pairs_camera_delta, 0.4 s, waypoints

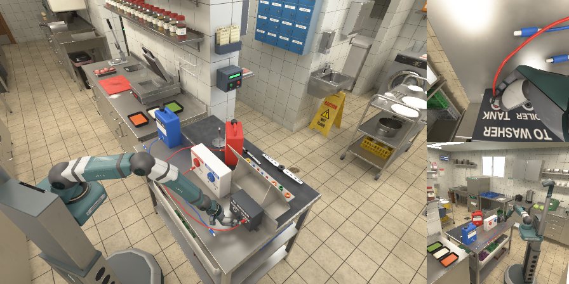R 132 419 1178, 97 24 1, -16 61 78, 0, tips 15 39 123, 16 58 125, 6 43 66. Base. Camera 1138, 1 -77 -64

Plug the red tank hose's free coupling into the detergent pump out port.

position x=-1 y=+1 z=+0 rotation rx=+0.0 ry=+0.1 rz=+0.0 grip=+19 thumb thumb_x=+0 thumb_y=-16 thumb_z=+1 index index_x=-1 index_y=+12 index_z=+1 middle middle_x=+0 middle_y=+0 middle_z=+5
